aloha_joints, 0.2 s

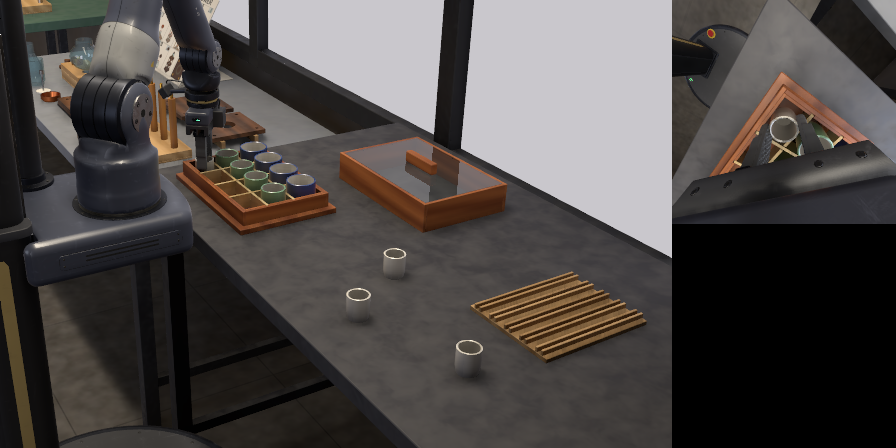R joints -39 35 115 1 30 75, 311 207 58, 0 1 -100, 59 81 1, 38. Torso joints 566. Base. Camera -392 -1458 790, 47 76 -44, 86 -52 3
[-0.684, 0.605, 2.014, 0.012, 0.517, 1.305, 0.34, 0.566, 0.000, 0.000, 0.000]

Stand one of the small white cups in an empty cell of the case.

[-0.687, 0.605, 2.016, 0.010, 0.517, 1.309, 0.44, 0.566, 0.000, 0.000, 0.000]
